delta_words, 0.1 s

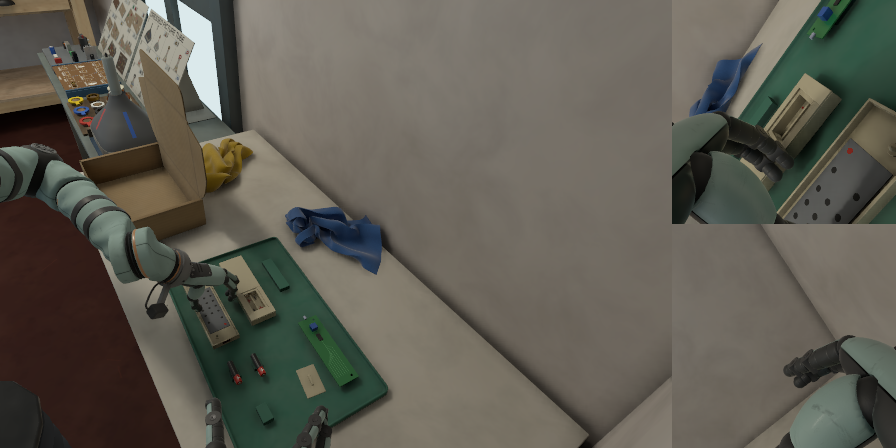R -35 388 182, 6 15 99, 100 1 -6, 81, tips 13 -10 103, 18 89 104, 3 90 105. L -185 648 519, -2 99 10, -86 4 -50, 47, tips 13 -9 104, 18 -69 105, 3 -68 105. Base. Camera 678, 5 64 76, 100 -7 0

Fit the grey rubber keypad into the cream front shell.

R right 0 L up 14 tipaway 0 close 1t500500500i500500500m500500500 B500500500
